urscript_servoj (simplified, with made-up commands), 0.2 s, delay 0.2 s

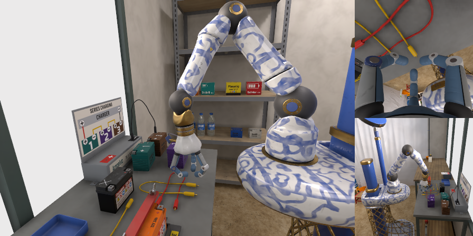R joints 36 32 44 129 148 -39 14, 380 21 49, -12 2 -99, -94 -31 11, 27, tips 0 -21 132, 18 11 133, -18 11 133. Torso joints 518. Base. Camera 392 566 393, 5 -97 -26, -100 -4 -4
servoj([0.6203, 0.5551, 0.7693, 2.2502, 2.5770, -0.6785, 0.2523])
rq_move(207)
set_thumb([0.000, -0.021, 0.132])
set_index([0.018, 0.011, 0.133])
set_middle([-0.018, 0.011, 0.133])
set_torso([0.518])
set_base([0.000, 0.000, 0.0000])

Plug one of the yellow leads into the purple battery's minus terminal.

servoj([0.6201, 0.5700, 0.7732, 2.2582, 2.5549, -0.6670, 0.2781])
set_thumb([0.000, -0.022, 0.132])
set_index([0.019, 0.012, 0.133])
set_middle([-0.019, 0.010, 0.133])
